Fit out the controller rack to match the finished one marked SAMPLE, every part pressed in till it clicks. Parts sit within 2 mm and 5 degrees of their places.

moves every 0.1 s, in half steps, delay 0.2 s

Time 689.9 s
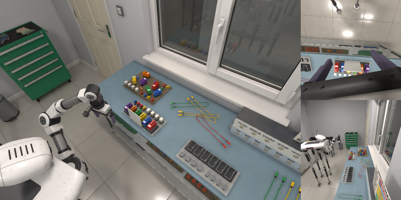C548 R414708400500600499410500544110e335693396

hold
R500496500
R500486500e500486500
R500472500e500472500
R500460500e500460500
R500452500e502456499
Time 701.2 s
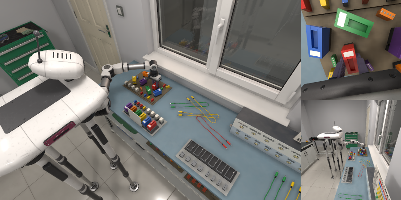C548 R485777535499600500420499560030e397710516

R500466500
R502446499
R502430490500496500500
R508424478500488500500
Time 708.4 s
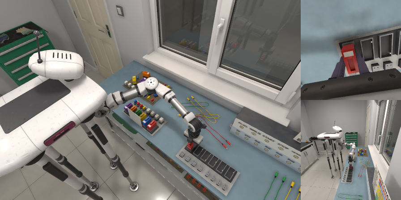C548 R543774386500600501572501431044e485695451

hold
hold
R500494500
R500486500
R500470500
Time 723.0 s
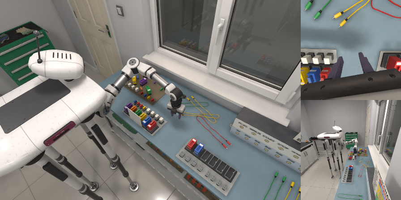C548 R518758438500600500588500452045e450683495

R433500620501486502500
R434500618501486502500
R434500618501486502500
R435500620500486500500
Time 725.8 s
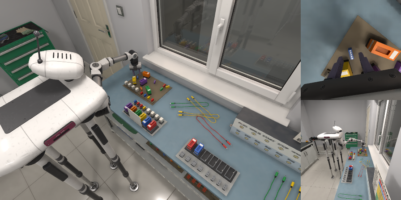C548 R440775575499600500600501506045e377701512

hold
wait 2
R500502497499500498482
R500508497
R500514497
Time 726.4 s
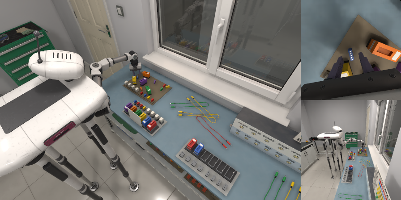C548 R440776575500600500600500506045e377701512

R500520497498498501500
R500522497
R502524499500500500500
R500518500
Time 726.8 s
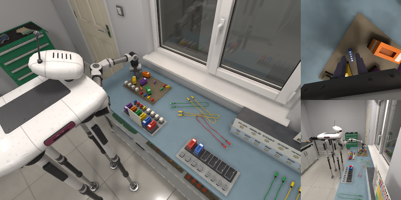C548 R440780574500600499600501507027e377703513

R500510500
R500504500
R500502500
hold
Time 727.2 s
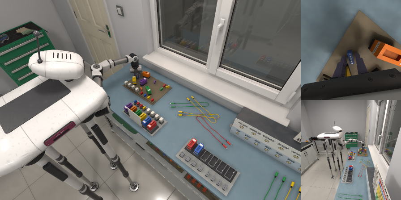C548 R440782574500600500600500507027e377704513

hold
R500500500500500500474
hold
hold
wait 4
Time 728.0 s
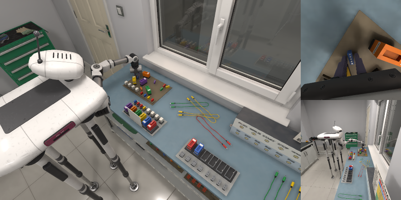C548 R440782574500600500600500507012e377704513

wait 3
R500494500
R500484500
R500464500
R499444498
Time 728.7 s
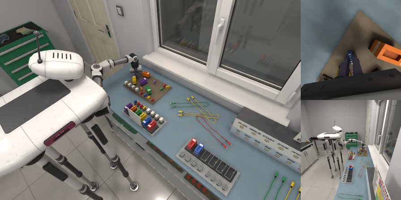C548 R440781574500600500600500507011e377704513

R500426497
R504416492
R512418477500502500500
R523426458500506500500
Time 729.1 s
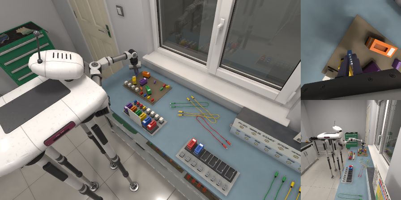C548 R441767573500600500600500507011e376696512

R536446434498508501500
R547466412498510501500
R556484395497512500500
R561494385499514498500
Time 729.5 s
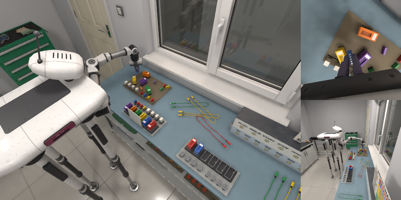C548 R448755561499600500600501502011e374688509

R565500380499514498500e510488500
R566500379498514501500e521490504
R567500380498514501500
R567500380500514500500
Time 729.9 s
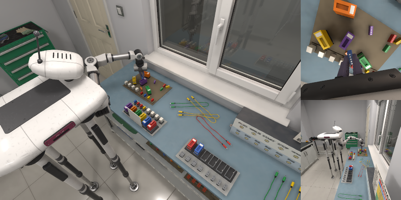C548 R461754537500600500600500492011e376684509

R566500379499514498500
R565500380497514500500
R565500380497514500500
R565500380500514500500e573500507
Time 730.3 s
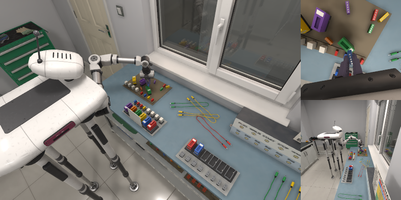C548 R475754512499600500598500482011e386681510

R565500380500514500500e580526512
R565500380499514498500e587528509
R566502382497514500500e597512498
R565500380500514500500e608500487
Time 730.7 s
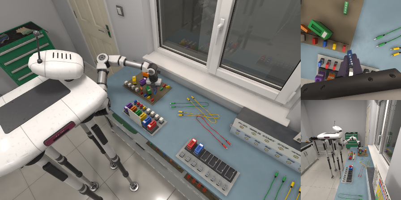C548 R489754488499600500596500472011e402684512

R565500380500514500500e612498478
R565498380500516500500
R566500382499514498500
R565500380499514498500
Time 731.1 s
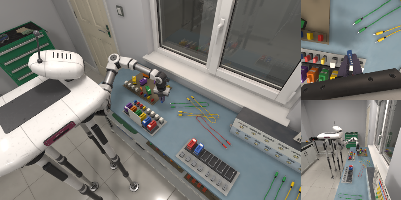C548 R502754463499600500593501462011e425684508

R566500382499514498500
R565498380500514500500
R565500380500514500500
R566500379499514498500
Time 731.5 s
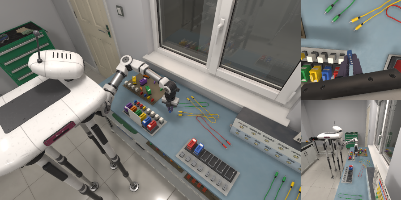C548 R516754439499600500588501453011e448684497

R566500382499514498500
R566498382499514498500
R566500382499514498500
R566506382500514500500
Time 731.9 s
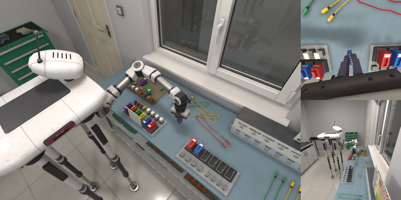C548 R530754414499600500583501444011e468686479

R567514383500514500500
R565522387500514497500
R558528401500512497500
R548530417499510498500
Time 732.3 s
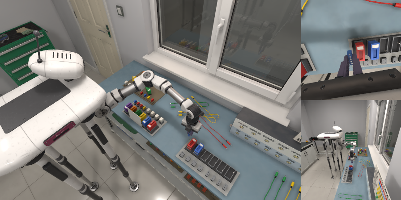C548 R543757389498600500577502436011e483691455

R534526441499508498500
R523520465
R513510484
R506504495
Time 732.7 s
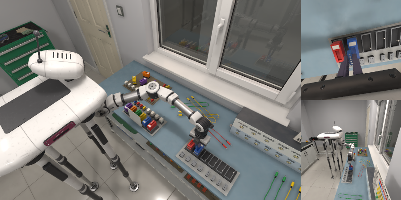C548 R551762376498600500573501432011e488696439

hold
R500500500500502500500
hold
hold
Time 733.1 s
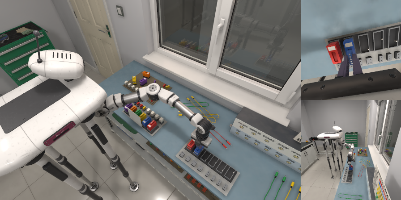C548 R552763375499600500573501432011e488697438

R500504500
R499508498
R499512498
R499512498502502499500
R500516500
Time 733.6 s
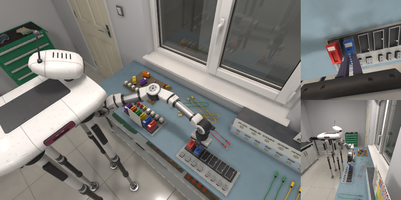C548 R552764375499600500573501431011e488698438

R500518500
R500518500
R498518501
R500512500
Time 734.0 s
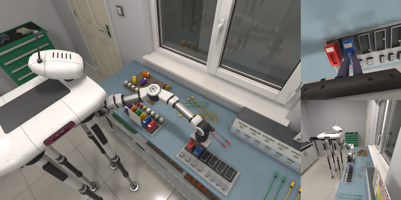C548 R552767375499600501572501431011e488699438

R500510500
hold
R500510500498500501500
R500506500
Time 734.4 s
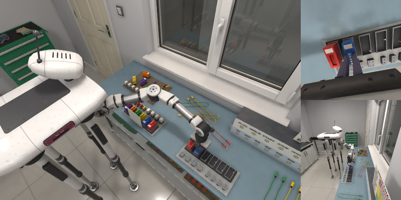C548 R552768375500600501572501431011e488699438

R499500498
hold
R499498498
hold
hold
hold
R500498500498500501515
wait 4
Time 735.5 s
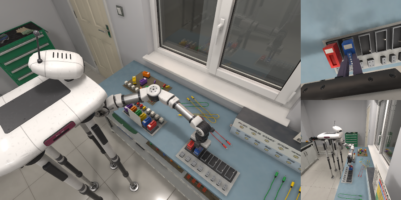C548 R552768375499600501572501431011e488699438

hold
hold
hold
R500494500500500500518
